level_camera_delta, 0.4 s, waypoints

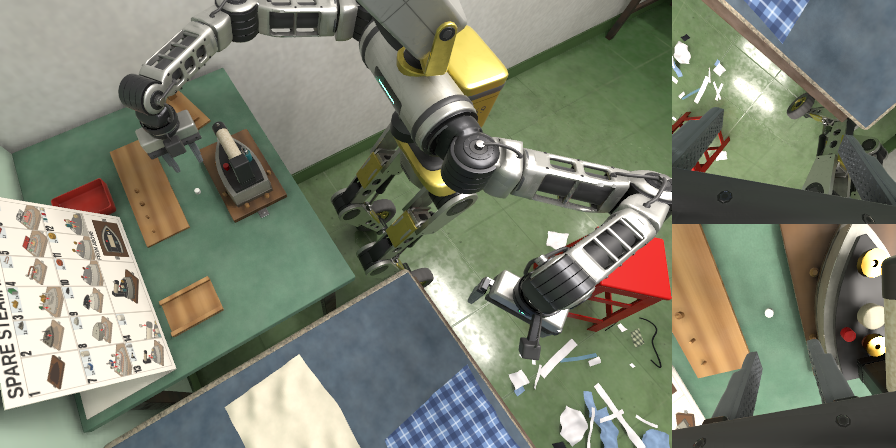R -353 720 505, 1 100 0, 87 -1 48, 44. L 303 716 152, 0 100 0, -85 0 53, 110. Base. Camera 863, -1 90 43, 100 1 0

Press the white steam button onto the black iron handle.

R477573501500501501500 B500500500
